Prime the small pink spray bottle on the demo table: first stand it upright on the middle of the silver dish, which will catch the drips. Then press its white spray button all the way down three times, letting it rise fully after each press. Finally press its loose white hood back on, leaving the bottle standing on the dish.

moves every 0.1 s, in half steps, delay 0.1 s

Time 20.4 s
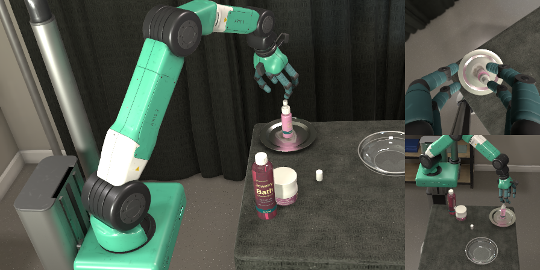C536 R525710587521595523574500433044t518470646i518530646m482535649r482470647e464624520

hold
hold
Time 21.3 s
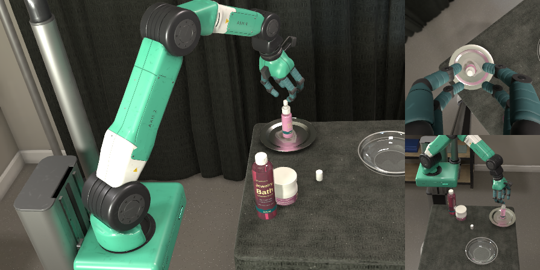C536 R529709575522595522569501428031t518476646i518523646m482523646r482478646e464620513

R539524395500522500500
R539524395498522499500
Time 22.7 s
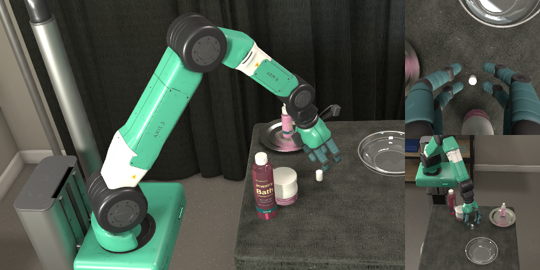C536 R546734529528595513542500409034t518475647i518525646m482525647r482475647e478623498

hold
hold
R500510500
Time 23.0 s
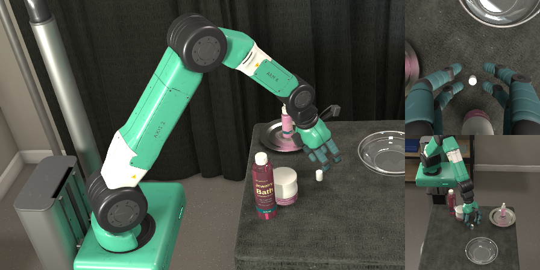C536 R546734529528595513542500409034t518475647i518525646m482525647r482475647e478623498

R500520500
R499532502
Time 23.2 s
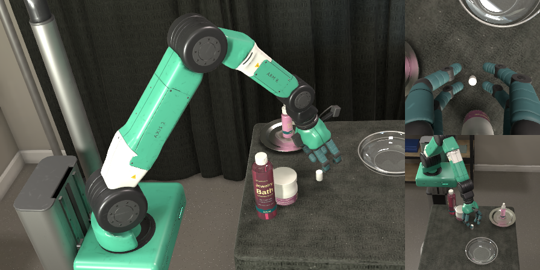C536 R546736529528595513542500409034t518475647i518525646m482525647r482475647e478624499

R501538503
R499534502
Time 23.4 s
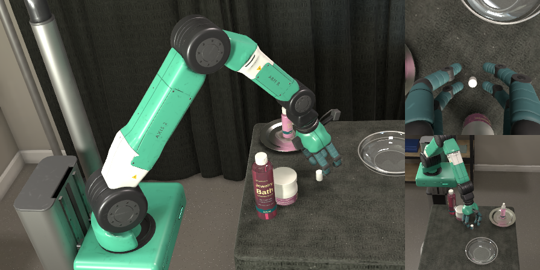C536 R546740530528595513542500409034t518475647i518525646m482525647r482475647e480625500

R500524500
hold
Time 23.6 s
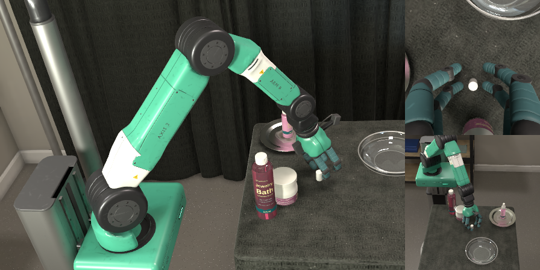C536 R546742530528595513542500409034t518475647i518525646m482525647r482475647e481627500

R500504500
hold
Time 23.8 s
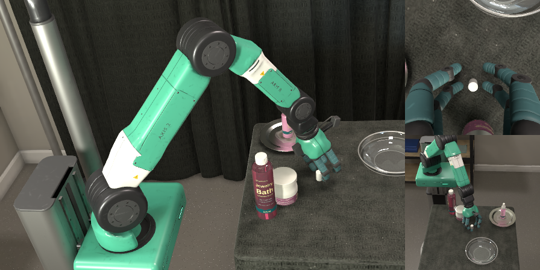C536 R546743530528595513542500409034t518475647i518525646m482525647r482475647e482627500

hold
Rm500492501r500508501
Rm500490500r500510500
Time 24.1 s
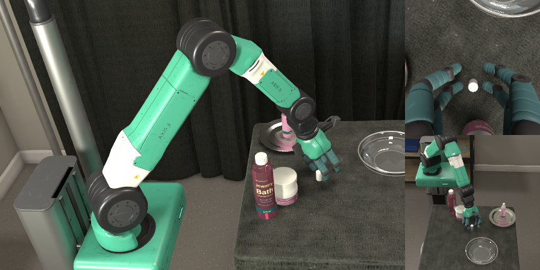C536 R546743530528595513542500409034t518475647i518525646m482524647r482476647e482627500

Rm500490499r500510499
Rm500488498r500512498
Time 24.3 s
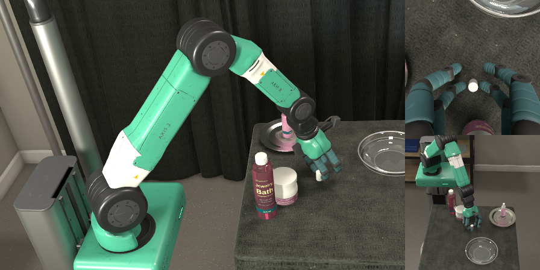C536 R546743530528595513542500409034t518475647i518525646m482518647r482482647e482627500

Rm500488498r500512498
Rm500488497r500512497
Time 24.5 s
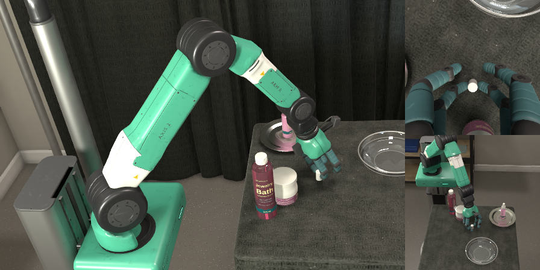C536 R546743530528595513542500409034t518475647i518525646m482515647r482485647e482627500

hold
hold
hold
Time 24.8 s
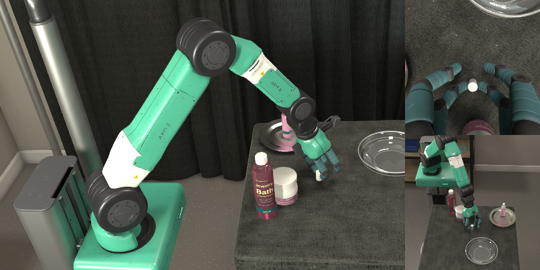C536 R546743530528595513542500409034t518475647i518525646m482515648r482485648e482627500

R500488500
R500474500
R500454500
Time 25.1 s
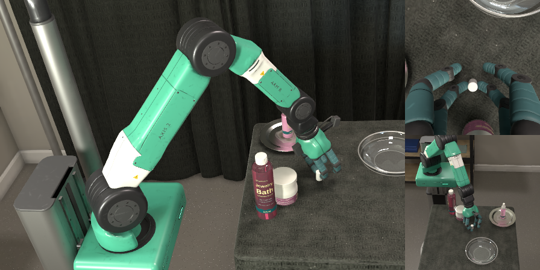C536 R546742530528595513542500409034t518475647i518525646m482515648r482485648e481627500

R499440504
R494418517500496500500
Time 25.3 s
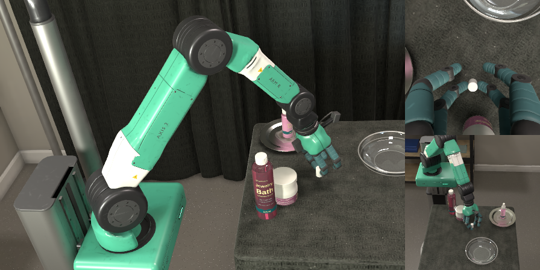C536 R546737530528595513542500409034t518475647i518525646m482515648r482485648e478623499

R488406534499492502500
R481406557499488502500
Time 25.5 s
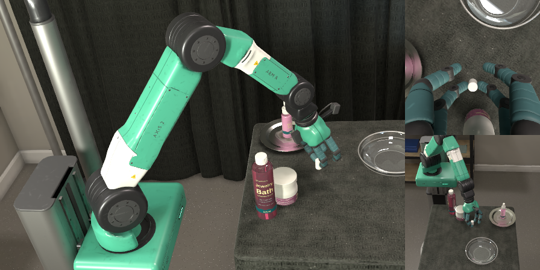C536 R545731531528595514543500410034t518475647i518525646m482515648r482485648e476622498

R475420574500484500500
R471438590502482501500
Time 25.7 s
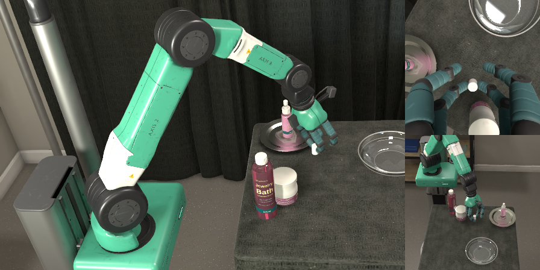C536 R543721536527595514546500411034t518475647i518525646m482515648r482485648e471618498

R467452596502480501500
R467458603500478500500
